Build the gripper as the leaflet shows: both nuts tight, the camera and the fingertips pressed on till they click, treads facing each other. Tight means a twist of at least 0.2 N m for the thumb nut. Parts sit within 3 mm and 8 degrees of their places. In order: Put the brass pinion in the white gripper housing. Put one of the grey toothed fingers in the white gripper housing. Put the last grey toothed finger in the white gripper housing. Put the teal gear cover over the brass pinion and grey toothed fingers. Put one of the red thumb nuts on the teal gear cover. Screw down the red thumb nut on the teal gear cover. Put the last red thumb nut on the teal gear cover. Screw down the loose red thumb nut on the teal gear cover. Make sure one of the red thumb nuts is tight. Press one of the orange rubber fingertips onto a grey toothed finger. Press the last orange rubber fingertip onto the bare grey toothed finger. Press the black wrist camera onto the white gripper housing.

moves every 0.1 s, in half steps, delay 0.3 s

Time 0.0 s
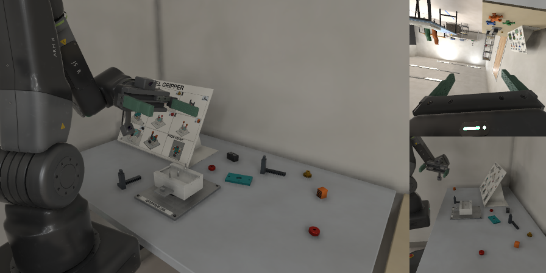C522 R487538380574507433564523573110e427455378

hold
B498496500
B493485500
B486471500
B480460500
B477453500
B477451500
B478454500
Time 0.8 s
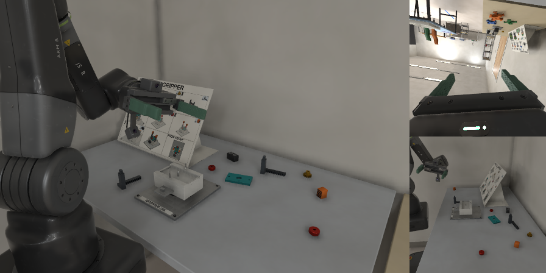C522 R492538373574507433564523573110e432455372

B481461500
B487473500
B494487500
hold
hold
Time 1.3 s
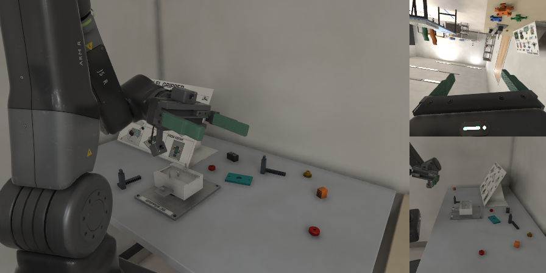C522 R510538351574507433564523573110e450455351

hold
hold
hold
hold
R502476509506502500500
